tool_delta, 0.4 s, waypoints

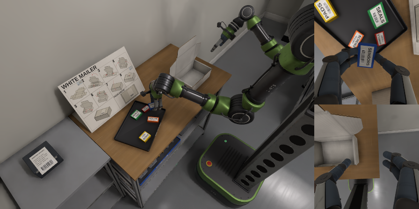R 379 731 1032, -29 93 23, 64 1 77, 75, tips 0 -47 146, 12 46 147, -12 46 147. L -10 832 646, -9 100 -4, -37 0 93, 35, tips 0 25 145, 12 -26 147, -12 -27 146. Base. Camera 929, 1 79 61, 100 -1 0

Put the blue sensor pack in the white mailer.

R500500500500500500501t500500500i500501500m500500500 L413531478495500558486t500487497i500511497m500509498
